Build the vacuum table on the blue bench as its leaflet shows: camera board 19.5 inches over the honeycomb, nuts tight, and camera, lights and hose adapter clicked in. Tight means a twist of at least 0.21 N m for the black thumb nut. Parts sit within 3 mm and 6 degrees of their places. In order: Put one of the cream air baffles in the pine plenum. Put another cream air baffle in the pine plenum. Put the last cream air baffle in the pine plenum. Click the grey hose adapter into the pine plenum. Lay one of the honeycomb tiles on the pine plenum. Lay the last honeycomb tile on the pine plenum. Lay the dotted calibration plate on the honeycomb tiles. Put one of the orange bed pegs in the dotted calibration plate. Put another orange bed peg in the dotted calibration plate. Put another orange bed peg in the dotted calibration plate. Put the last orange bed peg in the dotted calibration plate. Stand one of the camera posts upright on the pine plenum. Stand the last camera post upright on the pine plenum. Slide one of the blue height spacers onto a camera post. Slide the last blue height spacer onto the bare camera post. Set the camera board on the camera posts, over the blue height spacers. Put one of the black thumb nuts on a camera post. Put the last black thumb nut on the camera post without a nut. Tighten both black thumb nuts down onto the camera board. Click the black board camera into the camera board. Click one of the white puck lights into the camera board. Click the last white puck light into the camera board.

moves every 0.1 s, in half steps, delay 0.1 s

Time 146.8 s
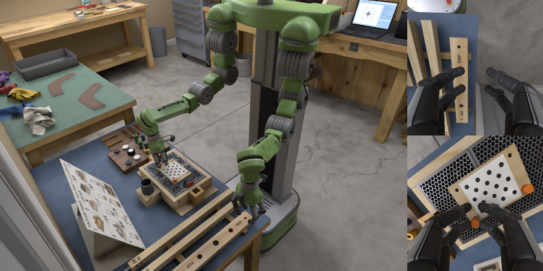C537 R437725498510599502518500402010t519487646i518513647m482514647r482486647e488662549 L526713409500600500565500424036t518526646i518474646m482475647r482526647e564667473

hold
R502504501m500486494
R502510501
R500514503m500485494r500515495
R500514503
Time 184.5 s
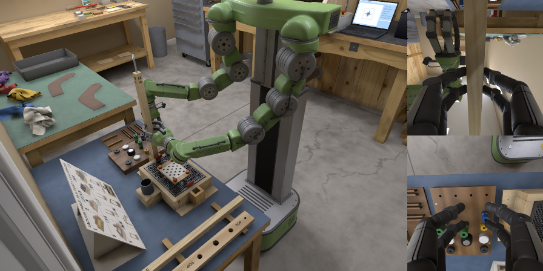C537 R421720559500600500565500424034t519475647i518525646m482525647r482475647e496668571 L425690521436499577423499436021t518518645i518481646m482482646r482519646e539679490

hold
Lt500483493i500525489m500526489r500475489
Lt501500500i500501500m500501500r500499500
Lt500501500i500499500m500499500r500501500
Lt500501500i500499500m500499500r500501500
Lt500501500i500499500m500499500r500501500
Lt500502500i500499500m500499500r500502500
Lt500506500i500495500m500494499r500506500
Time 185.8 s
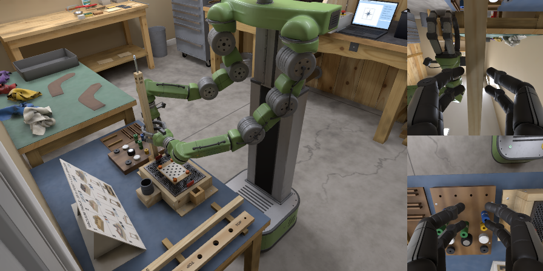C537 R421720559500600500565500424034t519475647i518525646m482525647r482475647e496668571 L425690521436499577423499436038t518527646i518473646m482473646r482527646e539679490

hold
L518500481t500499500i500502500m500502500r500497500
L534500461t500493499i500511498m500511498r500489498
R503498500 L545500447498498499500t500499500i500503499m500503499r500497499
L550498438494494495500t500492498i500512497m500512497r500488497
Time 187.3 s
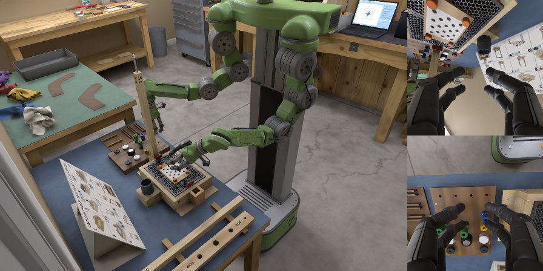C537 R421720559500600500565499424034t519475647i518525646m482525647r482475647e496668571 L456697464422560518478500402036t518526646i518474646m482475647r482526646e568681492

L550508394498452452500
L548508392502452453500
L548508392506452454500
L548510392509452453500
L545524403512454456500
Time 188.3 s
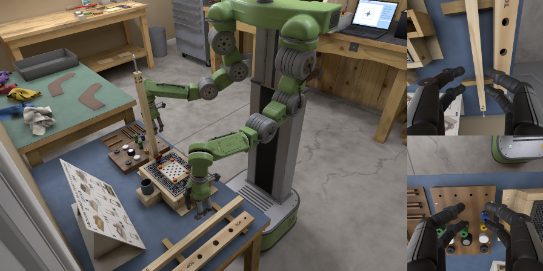C537 R420720559500600500565500424034t519475647i518525646m482525647r482475647e496668571 L480715415490599495555501417036t518526646i518474646m482475647r482526646e544662469

L500564500506486489500
L499544502502492494500
L500522503501496498500
L502506501
hold
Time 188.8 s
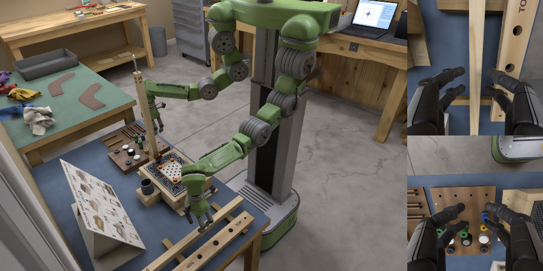C537 R421720559500600500565500424034t519475647i518525646m482525647r482475647e496668571 L480731415500600500564500424036t518526646i518474646m482475647r482526646e539662464

hold
L501516498
L500532497
L501538498
L501536498
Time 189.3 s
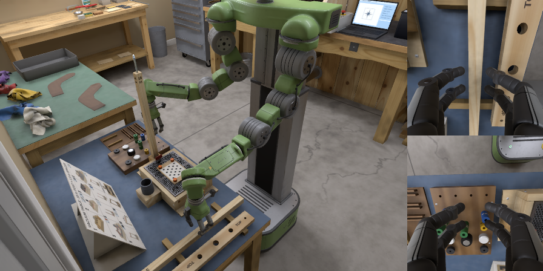C537 R421720559500600500565500424034t519475647i518525646m482525647r482475647e496668571 L480735414500600500565500424036t518526646i518474646m482475647r482526646e538662464

L502530501
L503522503
L502512501
hold
hold
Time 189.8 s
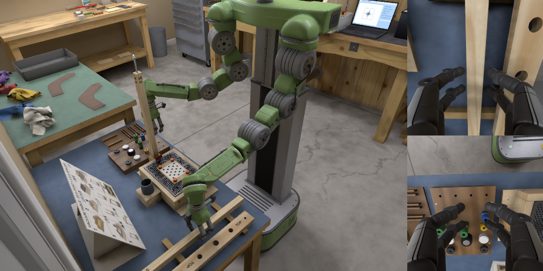C537 R421720559500600500565500424034t519475647i518525646m482525647r482475647e496668571 L480742414500600500565500424036t518526646i518474646m482475647r482526646e538664463

hold
Lt500495500i500505500m500505500r500495500
hold
Lm500505500
Lt500496500i500505500m500506500r500495500
Lt500495500i500505500r500495500
Lt500499500i500501500m500502500r500499500
Lt500485494i500521491m500522490r500478491
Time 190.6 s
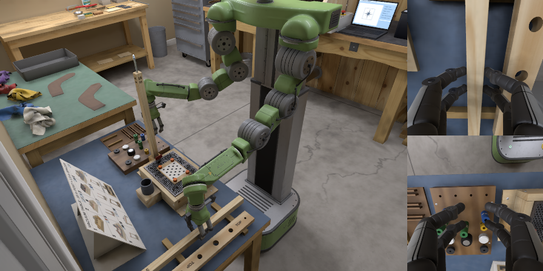C537 R421720559500600500565500424034t519475647i518525646m482525647r482475647e496668571 L480742414500600500565500424025t518520647i518479647m482480648r482521647e538664463

Lt500472486i500539478m500540477r500461478
L502488501t500468482i500543472m500544471r500456472
L502466501t500470484i500541475m500542474r500458474
L500444500499500502500t500471484i500540476r500459475
L503430500496500505500i500541476
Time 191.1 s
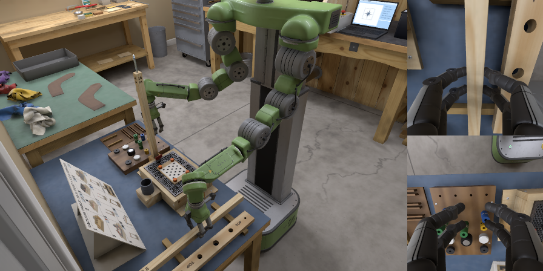C537 R421720559500600500565500424034t519475647i518525646m482525647r482475647e496668571 L480737414500600500565500424021t519518646i518481646m482481646r482519646e538664464

L500416500490500512500i500541475r500459474
L500406500484500520500t500471484i500542474m500543473r500458474
L500402500477500525500
L500404500476502527500
L499410502477506528500t500470484m500544472r500457473
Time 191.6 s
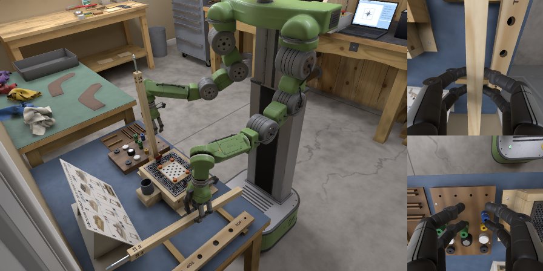C537 R421720559500600500565500424034t519475647i518525646m482525647r482475647e496668571 L479714413483597485564500423021t519518646i518481646m482481646r482519646e547664471

L496418502480510528500
L496432505483516525500
L495444506484522523500
L494456511487528520500e524518512
L494466511489530520500e519516508
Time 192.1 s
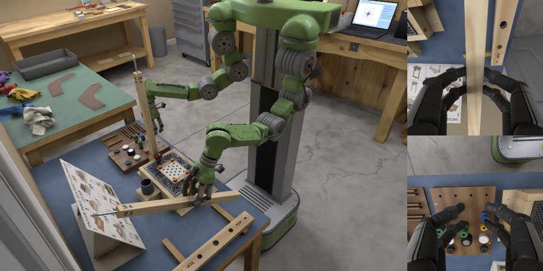C537 R421720559500600500565500424034t519475647i518525646m482525647r482475647e496668571 L477695414458587474552500415021t519518646i518481646m482481646r482519646e556667478

L494474511492532517500e517512504
Re498498499 L494474511493532518500e513510500
L494476511495532519500
L494474511495532519500
L494474511496530517500
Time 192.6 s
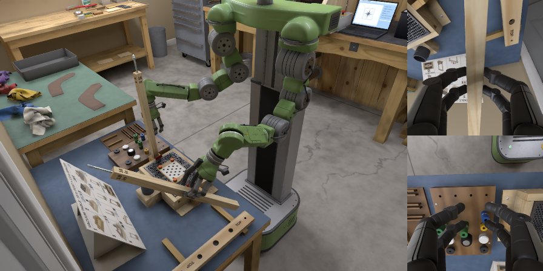C537 R421720559500600500565500424034t519475647i518525646m482525647r482475647e496669571 L474688417439577483527500404021t519518646i518481646m482481646r482519646e561671479

L494474511498530519500
L494474511499532520500
L494476511499532520500
L496478512502530520500
L497478513504530521500
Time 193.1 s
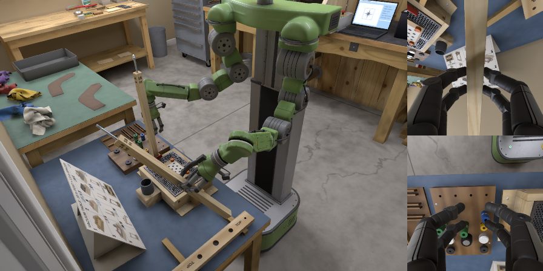C537 R421720559500600500565500424034t519475647i518525646m482525647r482475647e496669571 L471681421423564504495500400021t519518646i518481646m482481646r482518646e562671476

L499480514505530522500
L500482516508528522500
L503482518511526522500
L507484521512524523500
L508488519514522524500
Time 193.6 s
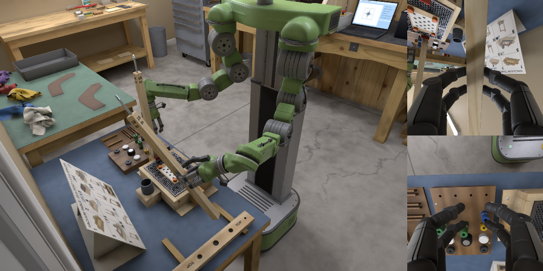C537 R421720559500600500565500424034t519475647i518525646m482525647r482475647e496669571 L471676426416546530468503405021t519518646i518481646m482481646r482518646e562670470

L509490520517522524500
L510490523520522523500
L511490524521520522500
L511490524522520520500
L511490524521520519500
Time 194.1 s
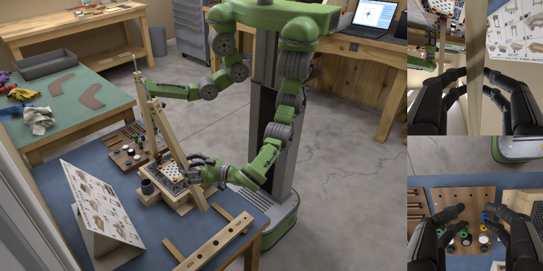C537 R421720559500600500565500424034t519475647i518525646m482525647r482475647e496669571 L473673432417523550451509414021t519518646i518481646m482481646r482519646e562671467

L510490523521518519500
L510490526523518519500
L510488526525518517500
L508492525524518514500
L508500522523516513500
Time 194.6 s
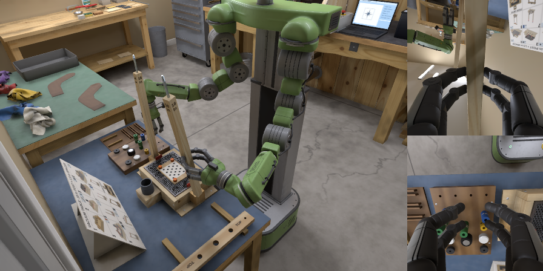C537 R421720559500600500565500424034t519475647i518525646m482525647r482475647e496669571 L476669439426494567433517428021t519518646i518481646m482481646r482519646e560672464

L508514519520512511500
L506524515512508507500
L504530508505506504500
L502524504502502501500
hold
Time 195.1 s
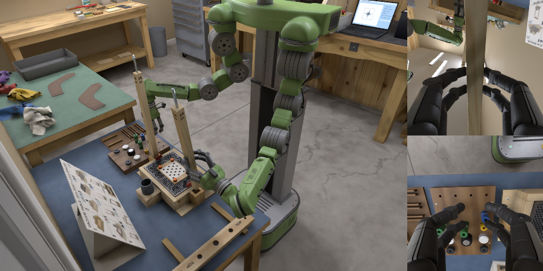C537 R421720559500600500565500424034t519475647i518525646m482525647r482475647e496669571 L477675443433480572426521437021t519518646i518481646m482481646r482519646e558673463

hold
hold
hold
L503504500499498502500e501488498
L503510500499496502500e503492503
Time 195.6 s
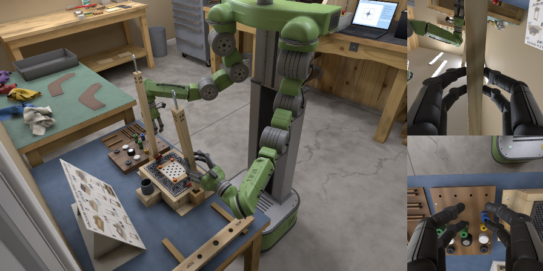C537 R421720559500600500565500424034t519475647i518525646m482525647r482475647e496669571 L477676443433480571426521436021t519518646i518481646m482482646r482519646e558673463

L503512500499496502500
L503512500
L502506494
L502502491
L500498490
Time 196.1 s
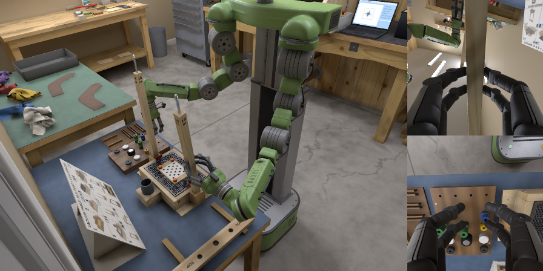C537 R421720559500600500565500424034t519475647i518525646m482525647r482475647e496668571 L477679442432480570427520435021t519518646i518481646m482482646r482519646e558673463

L501498493497500500500
L501496498494500501500m500543473r500458473
L502496507490500500500
L502494520484502500500
L505494532480502502500
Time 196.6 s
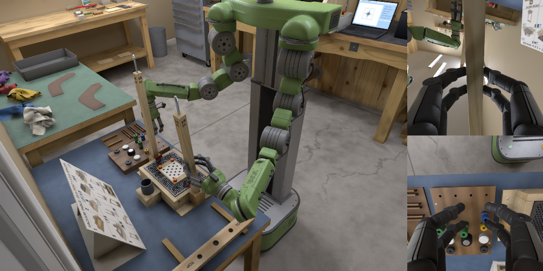C537 R421720559500600500565500424034t519475647i518525646m482525647r482475647e496668571 L477678441432482571427518434021t519518646i518481646m482482646r482519646e558672461

L504496539479502504500
L504498539479502504500
L504498539478502502500
L505500542479500501500t499471484m501542474r501458474
L504502539483500502500
